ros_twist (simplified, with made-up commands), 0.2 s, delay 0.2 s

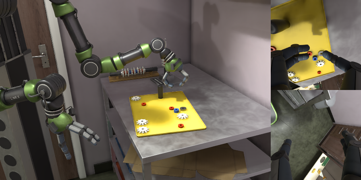R 304 -239 904, 57 -6 -82, 82 -7 57, 126, tips 0 -75 146, 12 74 147, -12 74 147. L 579 343 892, 11 -9 -99, 99 -6 12, 30, tips 0 24 130, 12 -23 131, -12 -23 131. Base. Camera 699 -939 1435, -24 89 -39, 97 22 -7

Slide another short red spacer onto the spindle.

right_twist: {linear: {x: 0.000, y: 0.000, z: 0.000}, angular: {x: 0.00, y: 0.00, z: 0.00}}
right_gripper: {position: 0.126}
right_thumb: {thumb_x: 0.000, thumb_y: 0.000, thumb_z: 0.000}
right_index: {index_x: 0.000, index_y: 0.000, index_z: 0.000}
right_middle: {middle_x: 0.000, middle_y: 0.000, middle_z: 0.000}
left_twist: {linear: {x: -0.024, y: -0.096, z: -0.078}, angular: {x: 0.06, y: -0.05, z: -0.06}}
left_gripper: {position: 0.029}
left_thumb: {thumb_x: 0.000, thumb_y: 0.000, thumb_z: 0.000}
left_index: {index_x: 0.000, index_y: 0.000, index_z: 0.000}
left_middle: {middle_x: 0.000, middle_y: 0.000, middle_z: 0.000}
cmd_vel: {linear: {x: 0.000, y: 0.000}, angular: {z: 0.00}}
